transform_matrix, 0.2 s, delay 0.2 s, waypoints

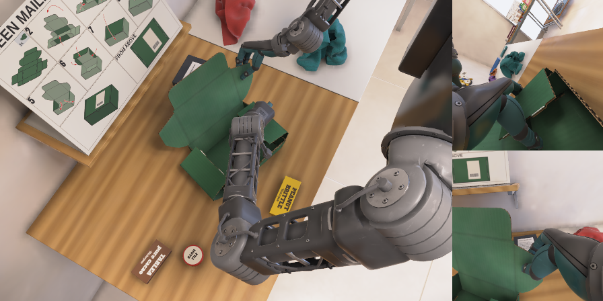R 486 -133 169, 19 56 -81, 94 -33 -1, 0, tips 15 40 123, 20 53 125, 6 51 123, -12 48 121. L 401 -58 60, 35 -9 -93, 20 98 -2, 85, tips 15 3 124, 24 -97 125, 7 -97 125, -10 -40 66. Base. Camera 161 483 1138, 23 -36 -91, -88 -47 -4
right matrix: 0.276 0.943 0.187 0.486 0.757 -0.334 0.561 -0.133 0.592 -0.013 -0.806 0.169; gripper: 0.000; thumb: 0.015 0.040 0.123; index: 0.020 0.053 0.125; middle: 0.006 0.051 0.123; ring: -0.012 0.048 0.121
left matrix: -0.916 0.202 0.347 0.401 0.181 0.979 -0.090 -0.058 -0.358 -0.020 -0.933 0.060; gripper: 0.085; thumb: 0.015 0.003 0.124; index: 0.024 -0.097 0.125; middle: 0.007 -0.097 0.125; ring: -0.010 -0.040 0.066
base: 0.000 0.000 0.000

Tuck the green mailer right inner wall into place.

right matrix: 0.279 0.943 0.183 0.485 0.755 -0.333 0.565 -0.134 0.593 -0.020 -0.805 0.169; thumb: 0.015 0.066 0.110; index: 0.020 0.035 0.117; middle: 0.005 0.042 0.119; ring: -0.011 0.045 0.120
left matrix: -0.915 0.200 0.350 0.397 0.180 0.980 -0.090 -0.070 -0.361 -0.019 -0.932 0.066; gripper: 0.067; thumb: 0.015 -0.009 0.124; index: 0.024 -0.097 0.126; middle: 0.007 -0.085 0.125
